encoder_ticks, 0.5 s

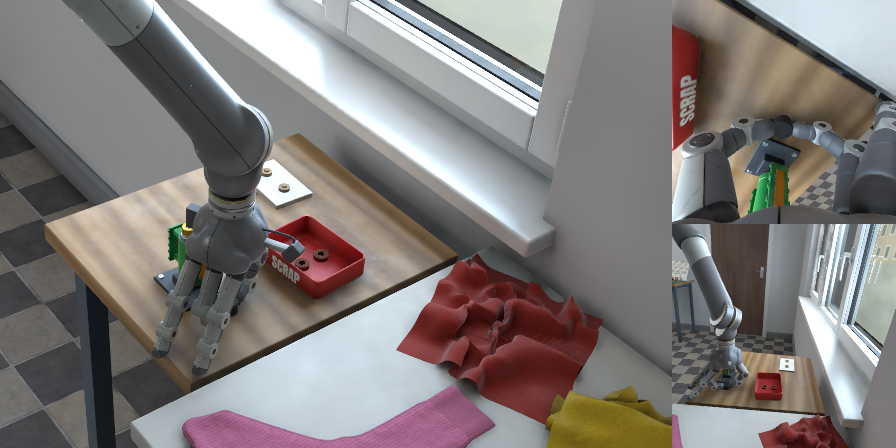R joints -13 44 -43 117 37 46 107, 493 -190 7, -1 0 -100, -100 3 1, 18, tips 0 -23 156, 30 119 162, 0 19 158, -30 118 162. Torso joints 669. Base. Camera -487 -713 1007, 74 29 -60, 42 -91 8
1904,2549,1553,3379,2467,2567,3262,18,0,-23,156,30,119,162,0,19,158,-30,118,162,669,0,0,2048

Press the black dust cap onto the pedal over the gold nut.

1801,2462,1458,3383,2341,2661,3336,3,0,0,143,30,104,172,0,-15,135,-30,103,173,669,0,0,2048
